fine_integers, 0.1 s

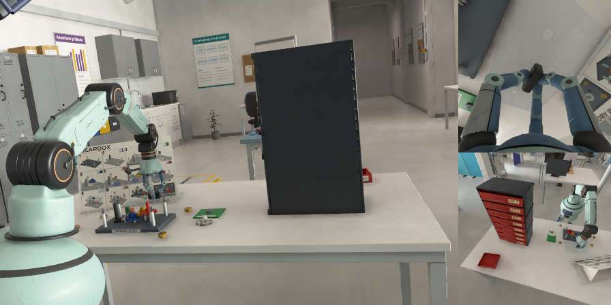R 546 314 65, 0 0 -100, 84 55 0, 9, tips 0 -17 145, 6 9 142, -5 9 141. Base. Camera -524 -1008 472, 75 64 -16, 63 -77 -12
54572,31421,6516,14967,27620,-39,898,0,-1708,14491,552,862,14164,-520,872,14146,0,0,0

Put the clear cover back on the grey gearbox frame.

53425,30929,10716,15480,27415,-123,2232,0,1279,12589,-1932,-1155,11729,1979,-1129,11746,-8,-8,0
